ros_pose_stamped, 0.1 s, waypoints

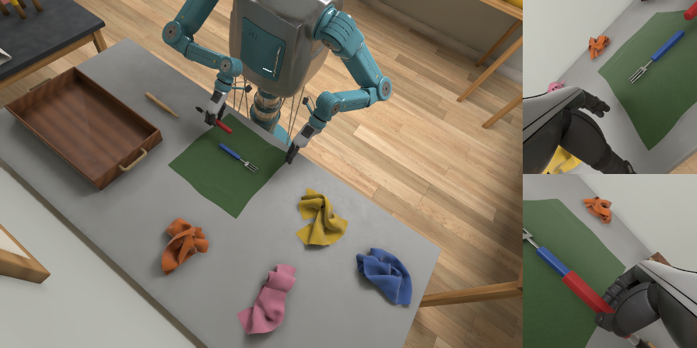R 407 10 876, -1 0 -100, 100 4 -1, 13, tips 15 33 124, 21 61 125, 4 61 126. L 307 336 882, -4 0 -100, -100 0 4, 96, tips 15 12 123, 21 -106 124, 4 -106 125. Base. Camera 941 511 1792, -44 -21 -87, -60 79 12
right_pose: {position: {x: 0.4067, y: 0.0095, z: 0.8760}, orientation: {x: -0.692, y: -0.721, z: 0.004, w: 0.001}}
right_gripper: {position: 0.0129}
right_thumb: {thumb_x: 0.0155, thumb_y: 0.0328, thumb_z: 0.1238}
right_index: {index_x: 0.0210, index_y: 0.0609, index_z: 0.1251}
right_middle: {middle_x: 0.0044, middle_y: 0.0606, middle_z: 0.1256}
left_pose: {position: {x: 0.3070, y: 0.3359, z: 0.8822}, orientation: {x: 0.707, y: -0.707, z: -0.014, w: 0.016}}
left_gripper: {position: 0.0960}
left_thumb: {thumb_x: 0.0151, thumb_y: 0.0120, thumb_z: 0.1231}
left_index: {index_x: 0.0212, index_y: -0.1056, index_z: 0.1242}
left_middle: {middle_x: 0.0041, middle_y: -0.1062, middle_z: 0.1253}
base: {forward: 0.0000, left: 0.0000, turn_left: 0.000}

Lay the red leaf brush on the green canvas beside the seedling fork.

right_pose: {position: {x: 0.4097, y: 0.0523, z: 0.8725}, orientation: {x: -0.689, y: -0.725, z: 0.000, w: 0.000}}
right_gripper: {position: 0.0000}
right_thumb: {thumb_x: 0.0167, thumb_y: 0.0472, thumb_z: 0.1193}
right_index: {index_x: 0.0204, index_y: 0.0509, index_z: 0.1213}
right_middle: {middle_x: 0.0041, middle_y: 0.0549, middle_z: 0.1229}
left_pose: {position: {x: 0.3066, y: 0.3355, z: 0.8817}, orientation: {x: 0.707, y: -0.707, z: -0.014, w: 0.016}}
base: {forward: -0.0003, left: -0.0006, turn_left: -0.001}
